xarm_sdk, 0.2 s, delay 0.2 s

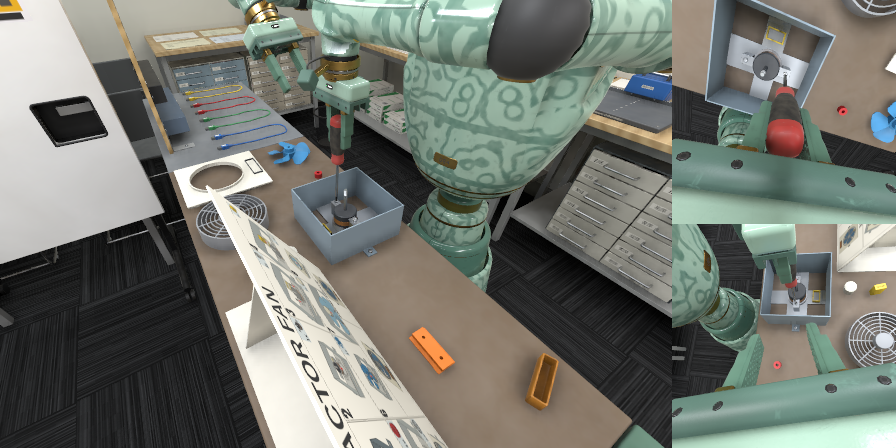R 356 -275 278, -4 64 -76, 100 5 -1, 50. L 364 -130 203, 1 -1 -100, -8 -100 1, 29. Base. Camera 759 293 491, -50 -55 -67, -74 68 -1
right.set_servo_cartesian([355.9, -274.6, 277.9, -179.6, -40.2, 92.8])
right.set_gripper_position(386)
left.set_servo_cartesian([364.1, -130.3, 202.8, 179.6, -0.5, -4.8])
left.set_gripper_position(224)
base.move(0.0, 0.0, 0.0)

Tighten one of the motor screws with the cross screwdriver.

right.set_servo_cartesian([356.1, -274.8, 277.8, -179.6, -40.2, 92.8])
left.set_servo_cartesian([367.2, -125.6, 200.3, 180.2, -0.3, -60.5])
left.set_gripper_position(150)
base.move(-0.1, 0.0, 0.0)
